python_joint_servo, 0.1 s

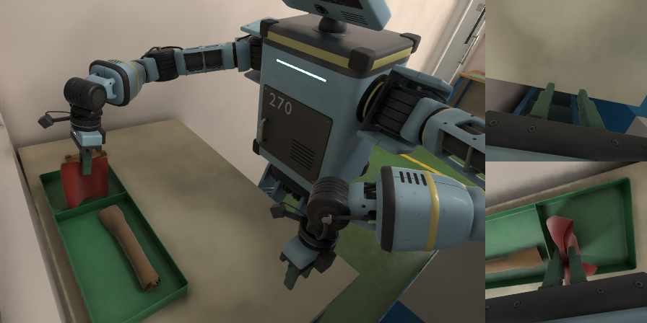R joints 82 34 -76 69 74 -78 34, 599 -251 960, 17 7 -98, 1 -100 -7, 11. L joints 113 65 -123 125 83 -70 -31, 343 311 962, 1 0 -100, -100 1 -1, 38. Torso joints 511. Base. Camera 711 464 1465, -58 -59 -55, -77 62 15
right.servo_j([1.438, 0.593, -1.331, 1.211, 1.285, -1.369, 0.593])
right.gripper.move(0.011)
left.servo_j([1.976, 1.142, -2.149, 2.189, 1.442, -1.222, -0.538])
left.gripper.move(0.038)
torso.move(0.511)
base.move(0.000, 0.000, 0.000)

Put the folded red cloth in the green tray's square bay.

right.servo_j([1.376, 0.620, -1.299, 1.163, 1.323, -1.294, 0.491])
right.gripper.move(0.006)
